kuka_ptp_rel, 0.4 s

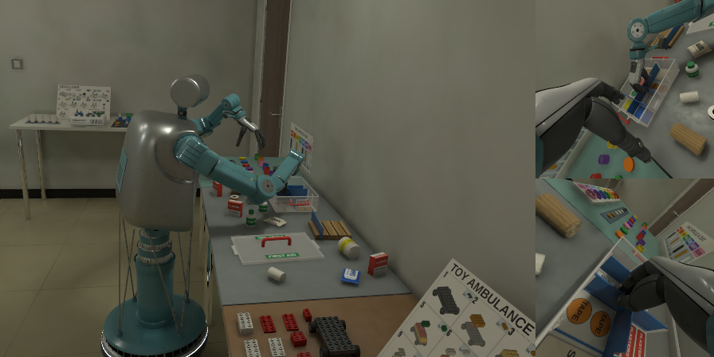R joints 69 9 -44 72 65 -76 -34, 598 3 834, 2 6 -100, 26 96 6, 0, tips 15 40 125, 22 53 126, 4 55 125. L joints 85 46 -42 125 76 -95 33, 475 159 1018, 0 0 -100, -82 57 -1, 96, tips 15 12 123, 21 -106 124, 4 -106 125. Torso joints 200. Base. Camera -259 -1683 1482, 40 87 -30, 92 -40 7

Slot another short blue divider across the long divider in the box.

R: PTP_REL {A1 -0.44, A2 -0.08, A3 -0.10, A4 -0.55, A5 -0.12, A6 0.58, A7 -0.64}
R: GRIP(0.2)
R: SET_thumb({thumb_x -0.7, thumb_y -9.1, thumb_z 3.1})
R: SET_index({index_x 0.0, index_y 4.5, index_z 1.7})
R: SET_middle({middle_x -0.3, middle_y 1.6, middle_z 0.9})
